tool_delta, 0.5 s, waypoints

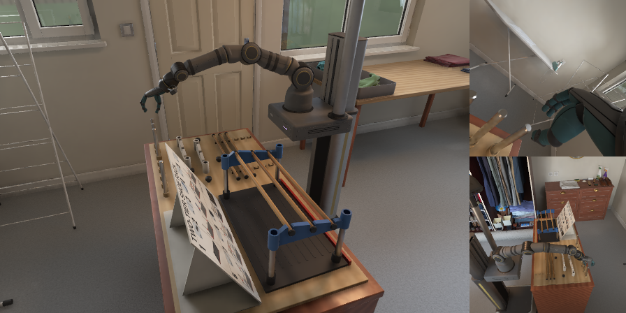R -380 502 1247, -21 98 -1, -98 -21 -5, 35, tips 12 15 105, 20 63 106, 6 63 106. Base. Camera 704, -1 51 86, 100 2 0

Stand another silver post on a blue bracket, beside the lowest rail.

R504486578500500500499t500500500i500500500m500500500
